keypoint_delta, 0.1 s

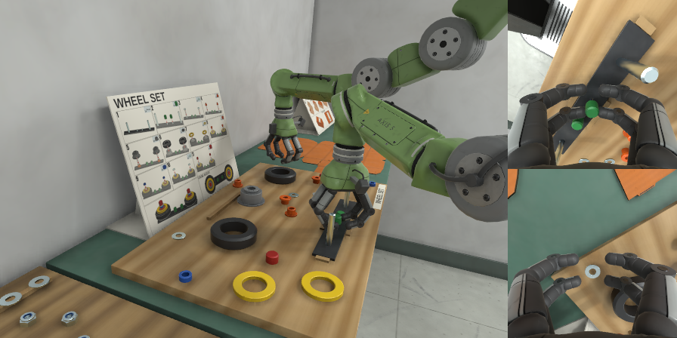R 110 347 1093, 5 100 4, 59 0 -81, 33, tips 18 -25 131, 18 25 131, -18 25 131, -18 -25 131. L 197 349 657, 0 100 0, -99 0 -11, 14, tips 18 15 130, 18 -15 131, -18 -15 130, -18 15 131. Base. Camera 387, 1 33 94, 100 -4 0

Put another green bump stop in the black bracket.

R500500500497500504503500496t500500501i500500500m500499500r500501500 L500509500505499500496499499t500499500i500500500m500505498r500494497 B500500500
